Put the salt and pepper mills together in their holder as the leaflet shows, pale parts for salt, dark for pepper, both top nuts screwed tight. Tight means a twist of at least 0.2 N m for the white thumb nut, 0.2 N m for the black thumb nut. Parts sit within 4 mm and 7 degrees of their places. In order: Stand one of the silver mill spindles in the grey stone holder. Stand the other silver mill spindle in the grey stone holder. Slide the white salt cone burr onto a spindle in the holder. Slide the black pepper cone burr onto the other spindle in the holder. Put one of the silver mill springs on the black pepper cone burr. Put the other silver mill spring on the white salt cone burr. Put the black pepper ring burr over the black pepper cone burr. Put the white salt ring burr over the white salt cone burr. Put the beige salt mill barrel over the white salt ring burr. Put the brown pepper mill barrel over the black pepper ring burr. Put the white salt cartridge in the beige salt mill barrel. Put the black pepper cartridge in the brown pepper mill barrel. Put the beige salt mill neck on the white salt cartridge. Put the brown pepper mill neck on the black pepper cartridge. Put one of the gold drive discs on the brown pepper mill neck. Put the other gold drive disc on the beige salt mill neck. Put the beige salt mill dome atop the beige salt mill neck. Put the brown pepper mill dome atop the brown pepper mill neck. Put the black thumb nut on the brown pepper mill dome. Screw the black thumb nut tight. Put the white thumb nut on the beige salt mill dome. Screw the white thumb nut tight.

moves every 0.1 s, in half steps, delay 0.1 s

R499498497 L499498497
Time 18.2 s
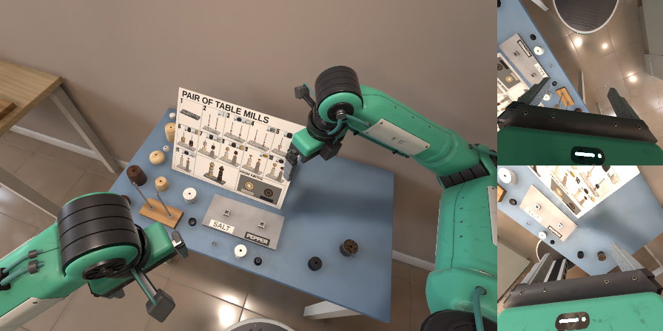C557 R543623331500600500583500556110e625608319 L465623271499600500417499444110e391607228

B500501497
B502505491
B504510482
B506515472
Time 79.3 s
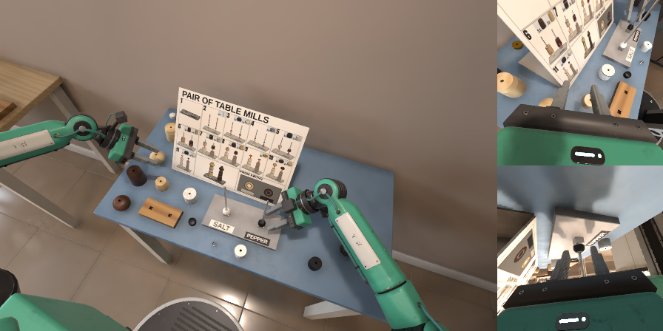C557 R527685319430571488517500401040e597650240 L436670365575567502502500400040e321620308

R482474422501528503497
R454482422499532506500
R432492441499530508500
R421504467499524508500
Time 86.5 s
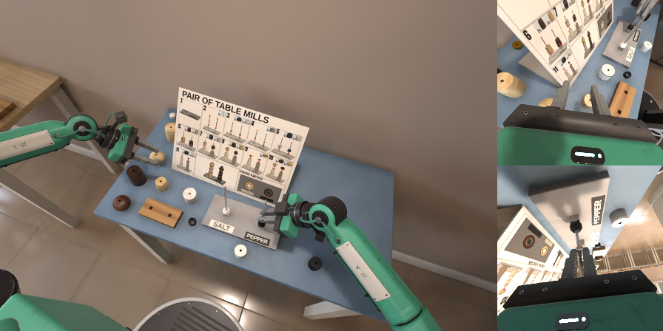C557 R520679320433571523468500405012e603649228 L436670365575567502502500400040e321620308

R501526498
R501510498
hold
hold
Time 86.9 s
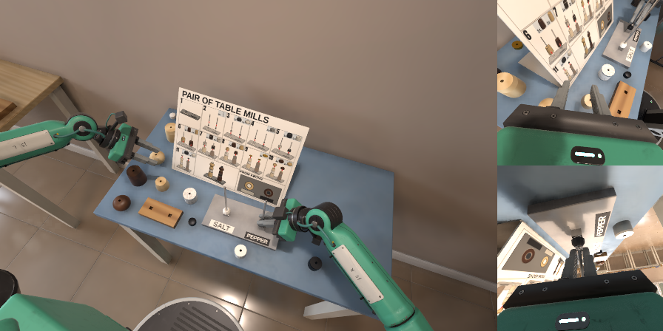C557 R520685320433571523468500405012e602652227 L436670365575567502502500400040e321620308

R499502497500500500518 L502500514499504502492
R502500496 L502502534499510506500
R513494495 L504504565501518512500e545522555
R529486489500500500530 L506508590502524514500
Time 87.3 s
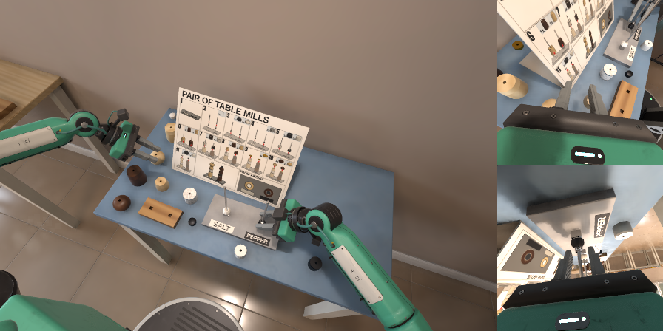C557 R520686320433571523468500405030e602652227 L436670369573568499499500400032e323622311

R552482473499498502500 L513508604502528514500
R572482457500496500500 L518512607502528514500
R583490443500494500500 L526512604503524512500
R583500432500492500500 L534516601502522510500
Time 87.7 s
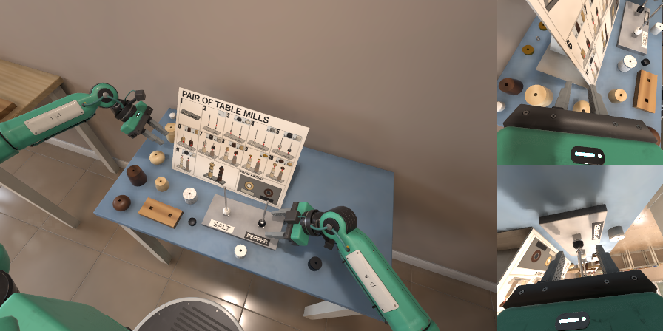C557 R530683315433571522469500405060e606649219 L438673389565575487480500402032e339629327

R583506427500490500500 L549520592501516503500
R582508429500490500500e517472429 L562522578501508498500
R580506433500490500500 L556520551500500496500
R574506437500490500500 L544514528501496494500
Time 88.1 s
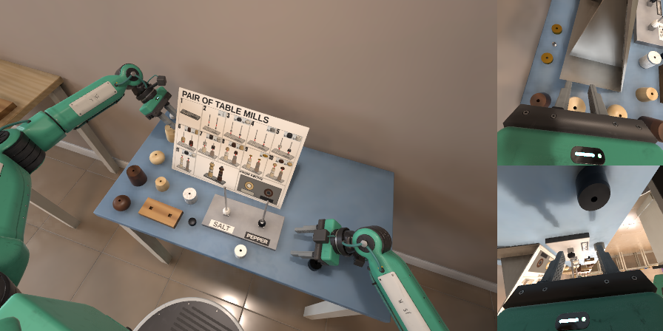C557 R547684301432571518475500403060e610644202 L448677409561577479468499405032e363633341

R555504450 L548514519500492491500
R536502468500496500500 L561520521498488486500
R517502486 L572530530497482483500
L570536534497480483500
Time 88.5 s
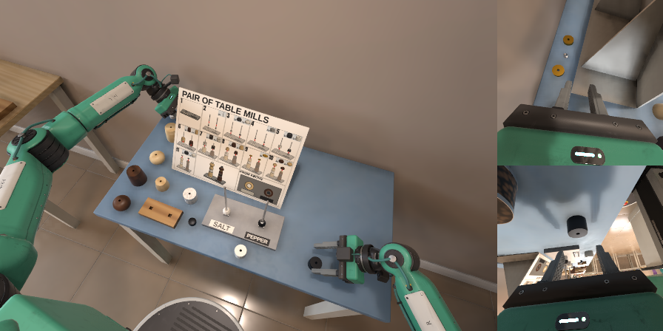C557 R559684291431571515479501402060e611640191 L459680414567572481473500404032e373637344

R498498499 L552530530498482486500
L528522521500484491500
L509510510500490496500
hold
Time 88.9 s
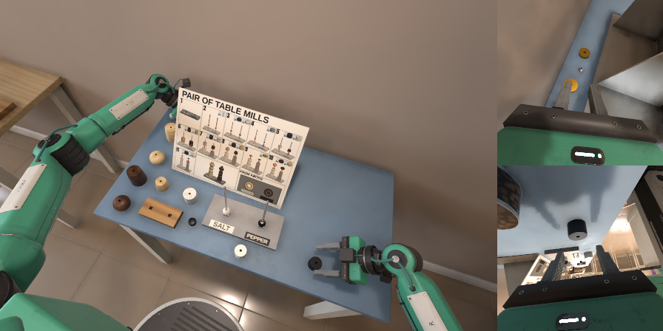C557 R560685291431571515480500402060e611640191 L470687421575565489486500401032e383643345

R499498497
hold
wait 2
R498498499 L496498498
R496498500
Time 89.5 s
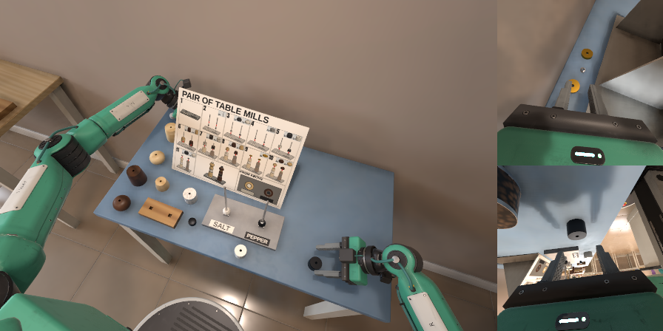C557 R560685290431571515480500402060e611640191 L471687421576564489486500401032e383643345

hold
R498498499
hold
L499496497
L506498496
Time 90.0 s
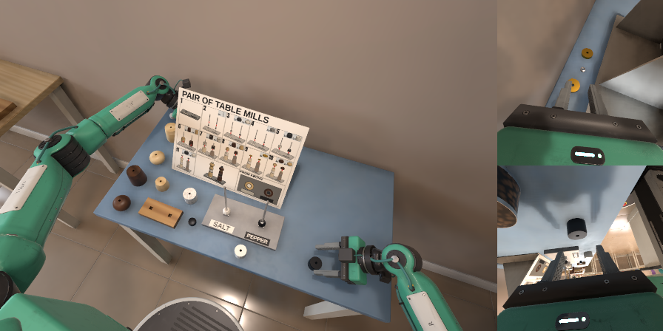C557 R560685291431571515480500402060e611640191 L470687421576564489486500401032e383643345

L518502493
L535508489
L545512487e532502506
L552512486
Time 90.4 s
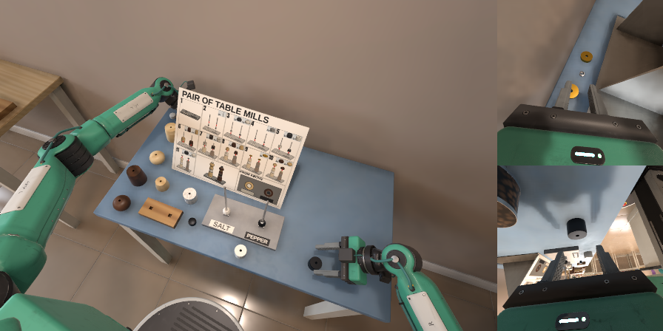C557 R560685291431571515480500402060e611640191 L475688420576564489486500401032e385643345

L552512486
L545518487
L535526489
L523528493
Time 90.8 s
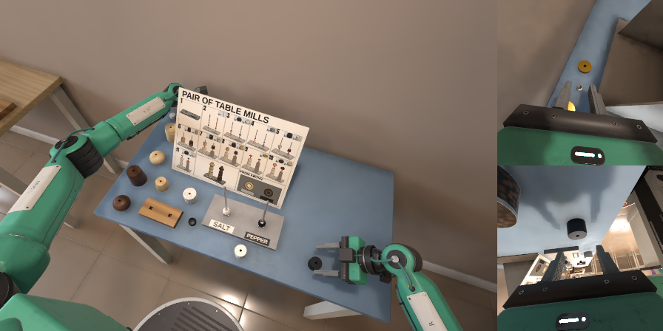C557 R560685291431571515480500402060e611640191 L486692418576564489486500401032e391644346

L513524495
L503516497
L501508498
hold
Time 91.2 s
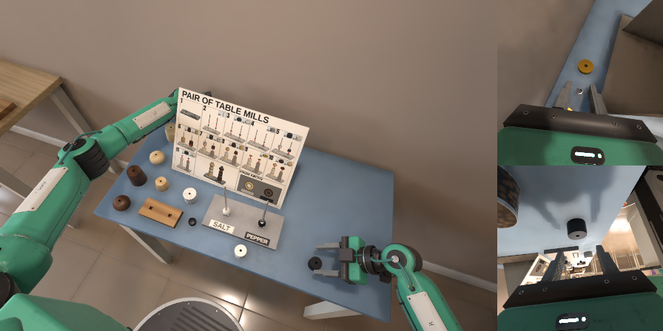C557 R560685291431571515480500402060e611640191 L488697417576564489486500401032e395647345

L499498497500500500468
hold
hold
hold
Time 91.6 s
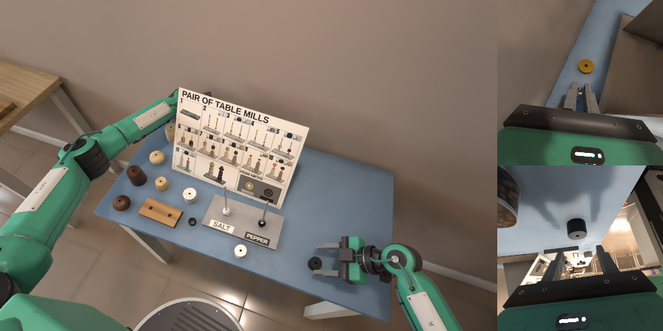C557 R560685291431571515480500402060e611640191 L489697417576564489486500401012e395647345

hold
hold
L494482499
L482466501
L451452507
